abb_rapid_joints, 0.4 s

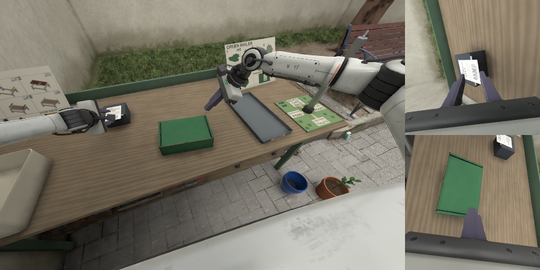R joints 90 47 -95 84 -77 55 -59, 604 -171 177, 29 45 -84, 95 -5 30, 0. L joints 91 36 -121 72 -141 30 -8, 743 293 110, 78 3 -63, -63 -2 -78, 41. Torso joints 379. Base. Camera 144 -20 563, 62 -17 -77, -26 -96 0
T_ROB_R: MoveAbsJ [89.6,46.6,-94.5,83.6,-76.6,54.7,-58.9], vmax, fine, tool0;
T_ROB_R: g_MoveTo 0.0;
T_ROB_L: MoveAbsJ [90.5,36.5,-121.2,72.1,-141.4,30.3,-7.8], vmax, fine, tool0;
T_ROB_L: g_MoveTo 41.0;
Set_torso [378.6];
Set_base [0.0,0.0,0.0];

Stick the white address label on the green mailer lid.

T_ROB_L: MoveAbsJ [87.3,32.7,-121.0,64.0,-140.2,26.5,-9.1], vmax, fine, tool0;
